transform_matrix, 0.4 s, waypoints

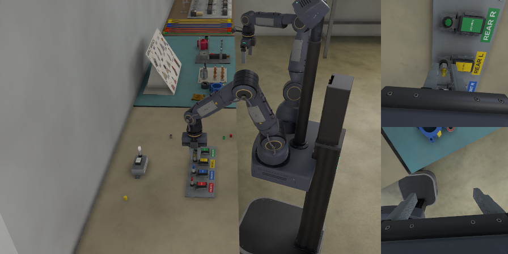R 377 -389 246, 0 0 -100, 0 -100 0, 110. L 379 314 50, 0 0 -100, -94 -35 0, 22. Base. Camera -231 1576 1177, 37 -74 -57, -90 -43 -3
right matrix: 1.000 -0.002 -0.002 0.377 -0.002 -1.000 -0.001 -0.389 -0.002 0.001 -1.000 0.246; gripper: 0.110
left matrix: 0.346 -0.938 -0.002 0.379 -0.938 -0.346 0.004 0.314 -0.005 0.001 -1.000 0.050; gripper: 0.022
base: 0.000 0.000 0.000

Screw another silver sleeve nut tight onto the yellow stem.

right matrix: 1.000 -0.002 -0.001 0.377 -0.002 -1.000 -0.001 -0.389 -0.001 0.001 -1.000 0.246
left matrix: 0.961 -0.277 -0.007 0.379 -0.277 -0.961 -0.001 0.314 -0.007 0.003 -1.000 0.050
